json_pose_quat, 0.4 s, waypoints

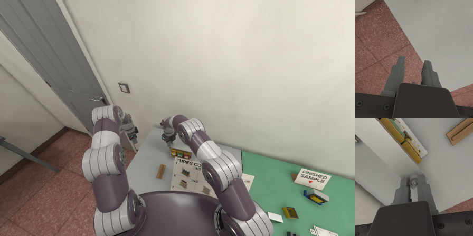R 496 92 158, 0 0 -100, -77 64 0, 16. L 494 352 171, 0 0 -100, -82 -57 0, 31. Base. Camera 25 7 905, 70 4 -71, 6 -100 0
{"right": {"position": [0.496, 0.092, 0.158], "rotation": [0.001, 0.425, -0.905, 0.001], "gripper": 0.016}, "left": {"position": [0.494, 0.352, 0.171], "rotation": [0.000, -0.885, 0.465, 0.000], "gripper": 0.031}, "base": [0.000, 0.000, 0.000]}

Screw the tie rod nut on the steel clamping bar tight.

{"right": {"position": [0.496, 0.093, 0.158], "rotation": [0.001, 0.769, -0.639, 0.001]}}
